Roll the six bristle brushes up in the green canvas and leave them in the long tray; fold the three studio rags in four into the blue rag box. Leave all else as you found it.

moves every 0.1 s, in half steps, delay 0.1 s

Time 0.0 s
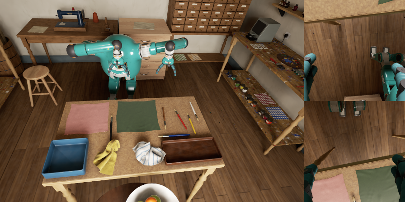C543 R451702536500600500600500496126t500425646i512574647m488574647e377657534 L545706553500600501400500504126t500575645i512426647m488426647e581669614

hold
R500494500 L500496500
R500482500e505504496 L500484500e505508491
R500468500497500501500e508502493 L501468503498500499500e509508484
R502454501e510488499 L502454501e508492486
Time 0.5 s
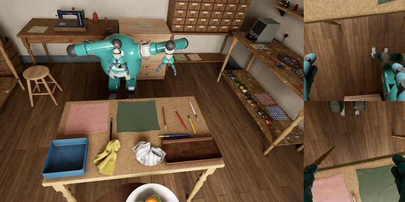C543 R451699536500600500600500496126t500425646i512574647m488574647e378657534 L545704553500600500400500504126t500575645i512426647m488426647e581670613

R501450503498500499500e508478502 L500450500498500499500e505480487
R499454502e504472505 L499452502e502472492
R500456500e502468508 L499458502499500502500e502468496
R500460500e503466511 L501462503e501464503
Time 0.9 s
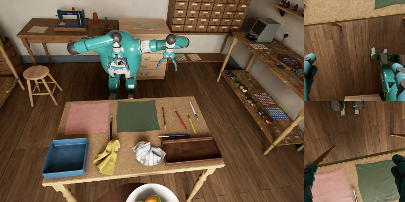C543 R451689536500600498600500496126t500425646i512574647m488574647e379652534 L545693553500600499400501504126t500575645i512426647m488426647e582666610

R501462503497500501500e502464513 L500462500e501460503
R501460503e503464515 L499458502498500499500e500456504
R501456503e501460519 L499456502e500450509
R500456500e499460522 L500458500e499444511
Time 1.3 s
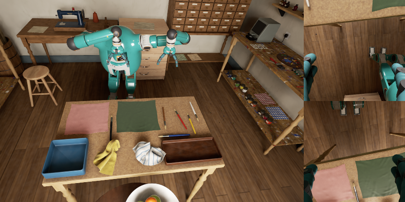C543 R451678537500600497600500496126t500425646i512574647m488574647e380642538 L545683553500600498400500504126t500575645i512426647m488426647e582655611

R500456500e500460525 L500456500e496440512
R500462500e502466526 L500462500e495440513
R501470498e501476528 L500470500e494436515
R502480496503500499500e503482533 L500478496502500501500e490426519
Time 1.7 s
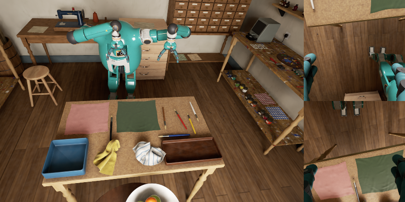C543 R452670537500600497600500496126t500425646i512574647m488574647e381635544 L545674553500600498400500504126t500575645i512426647m488426647e581642614

R500498496504500500500e503498524 L500492496504500500500e488438514
R498510495e502512508 L500504496e494470503
R498512495503500499500 L501510498503500499500e500502496
L501500498
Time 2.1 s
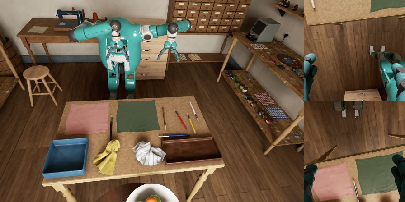C543 R451671536500600501600500496126t500425646i512574647m488574647e381636547 L545674553500600501400500504126t500575645i512426647m488426647e580633616

hold
hold
E492508
E470531
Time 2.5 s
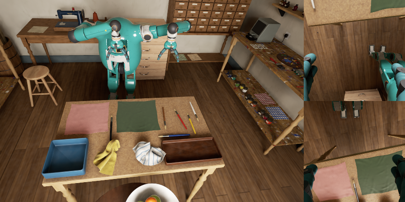C543 R451670536501600500600499496126t500425646i512574647m488574647e381636547 L545674553500600501400500504126t500575645i512426647m488426647e580633616

E443559
E425579
E427577
E449554
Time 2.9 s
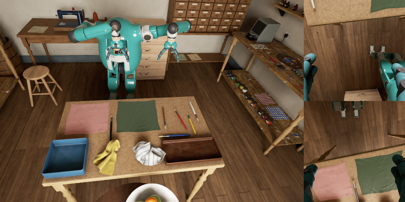C543 R451670536501600500600499496126t500425646i512574647m488574647e381636546 L545674553500600501400500504126t500575645i512426647m488426647e580634616

hold
L500498500
hold
hold
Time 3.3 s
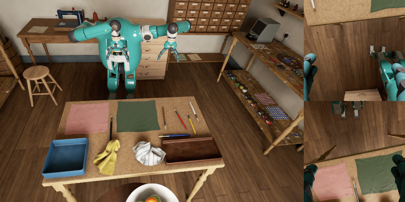C543 R451670536501600500600499496126t500425646i512574647m488574647e381636547 L545674553500600501400500504126t500575645i512426647m488426647e580634616

hold
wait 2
B505503502
B514509506
B524517510
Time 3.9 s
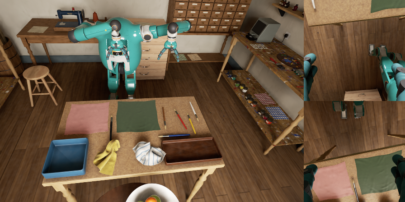C543 R452670535501600500600499496126t500425646i512574647m488574647e381636546 L546673553501600500400501503126t500575645i512426647m488426647e580634615

B533523514
B541528517
B547532520
B549535521
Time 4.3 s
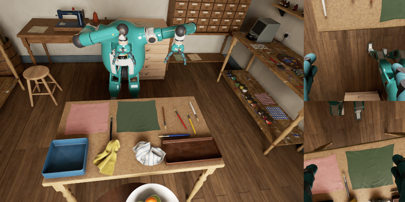C543 R467670520501600500600499501126t500425646i512574647m488574647e393636530 L559674541500600501400500499126t500575645i512426647m488426647e589634607

B550535522
B549534521
B545531519
B539527516
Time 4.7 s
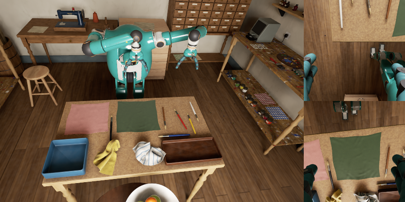C543 R491670497500600500600500508126t500425646i512574647m488574647e419636500 L582674525500600501400500492126t500575645i512426647m488426647e609634592

B531522513
B522515510
B511508506
hold
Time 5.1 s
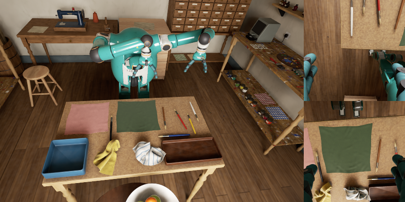C543 R502670488500600500599500511126t500425646i512574647m488574647e429636489 L592674519500600501401500489126t500575645i512426647m488426647e616634587

hold
hold
hold
hold
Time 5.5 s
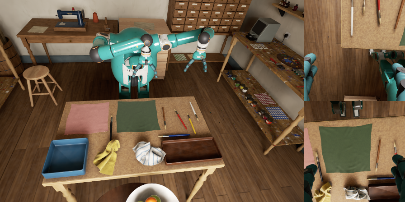C543 R501670489501600500599499511126t500425646i512574647m488574647e430635489 L591674520500600501401500489126t500575645i512426647m488426647e616633587

hold
hold
hold
hold
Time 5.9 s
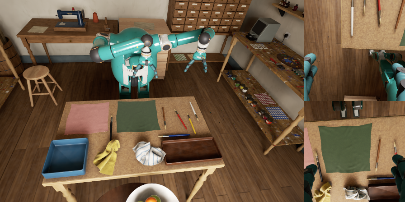C543 R501670489501600500599499511126t500425646i512574647m488574647e430636489 L591674520500600501401500489126t500575645i512426647m488426647e616634587

hold
E500507
E500527
E500549
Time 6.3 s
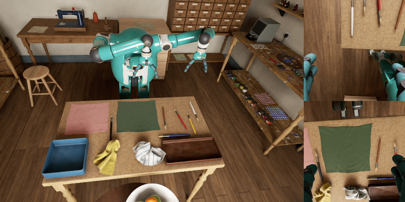C543 R501670489501600500599499511126t500425646i512574647m488574647e430636489 L591674519500600501401500489126t500575645i512426647m488426647e616634587

E500558
E500545
hold
hold
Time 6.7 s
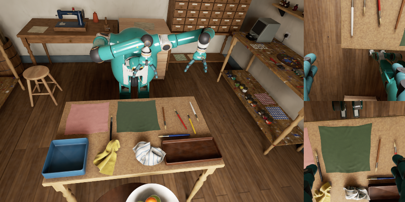C543 R501670489501600500599499511126t500425646i512574647m488574647e430636489 L591674519500600501401500489126t500575645i512426647m488426647e616634587

hold
hold
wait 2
R493508494t500502500i500498500m500498500e489492501 L498508493t500497500i500503500m500503500
R485516487t500504502i500497501m500497501e477486502 L494514486498498501500t500495502i500504502m500504502
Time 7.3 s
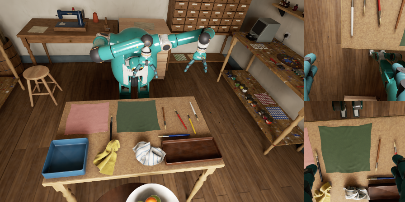C543 R501670489501600500599499511126t500425646i512574647m488574647e430636489 L591674519500600501401500489126t500575645i512426647m488426647e616634587

R480520484t500503500i500497500m500497500e471484500 L491520481t500497500i500503500m500503500
R478524481t500504501i500497501m500497501e471486500 L492522479500498500500t500496501i500503501m500503501
R475528478t500512503i500491503m500491503e471500498 L492524477500496500500t500488503i500509502m500509502
R473526478t500503499i500497499m500497499 L489526472t500497499i500503499m500503499
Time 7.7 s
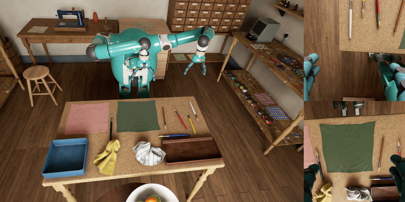C543 R498674486500600500599500511124t500429646i512570647m488570647e424633489 L590678516500600500401500487124t500571646i512430647m488430647e615630585

R471532477 L487530471500496500500
R470532473t500501497i500497498m500497498 L487530471t500502497i500500498m500500498
R468534472t500501499i500498499m500498499 L488532469500496500500t500499499i500502499m500502499
R468534472t500503500i500496500m500496500 L487532467t500497500i500504500m500504500
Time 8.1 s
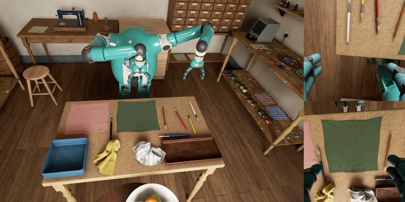C543 R491681480501600500599499511113t500435646i512564647m488564647e416638488 L587685509500600500401500484115t500566646i512435647m488435647e610620578

R468538472t500503500i500496500m500496500 L487534467498496499500t500495500i500505500m500505500
R467538470t500504500i500496500m500496500 L487536465498496499500i500505500m500505500
R465538469i500496500m500496500 L485536465499496502500i500505500m500505500
R463538469t500506500i500496500m500496500 L485536465499496502500t500494500i500505500m500505500
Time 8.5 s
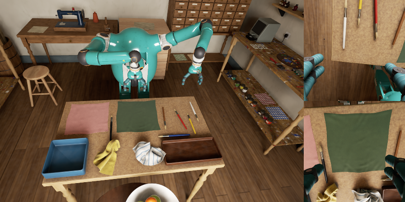C543 R484689474501600500599500511106t500438646i512561647m488561647e411642488 L585691503501600500402501482106t500562646i512439647m488439647e605614572

R463540469t500508500i500496500m500496500 L486538463500496500500t500492500i500505500m500505500
R464540467t500506500i500495500m500495500 L486538463500496500500t500491500i500505500m500505500
R464540467t500507500i500495500m500495500 L485538465498494499500i500505500m500505500
R463540469t500503500i500495500m500495500 L485538465i500505500m500505500
